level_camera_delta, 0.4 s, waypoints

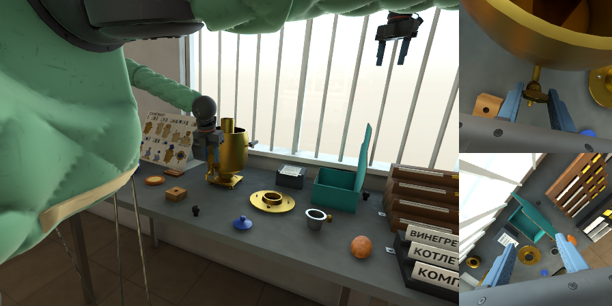R 561 -94 867, 0 100 0, 49 0 -87, 60. L -62 283 865, 12 96 24, 89 0 -45, 36. Base. Camera 437, 1 28 96, 100 -3 0

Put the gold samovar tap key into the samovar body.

R500500500 L500508500500500500491 B500500500
